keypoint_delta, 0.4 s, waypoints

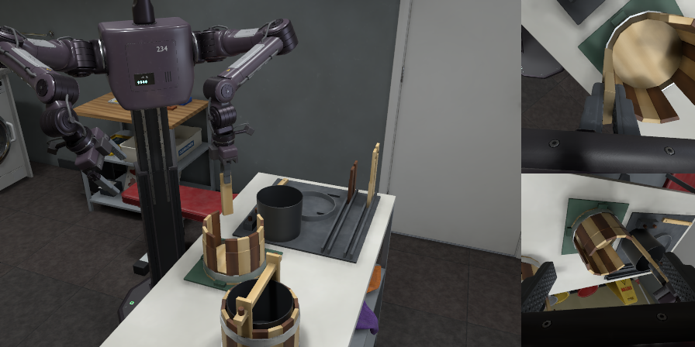R -382 562 1128, 43 82 37, -2 -40 92, 110. L -115 685 1328, 1 100 1, 40 0 -92, 9. Base. Camera 1778, -1 45 89, 100 1 0

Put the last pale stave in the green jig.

R501500500 L491584492495499507503499491 B500500500
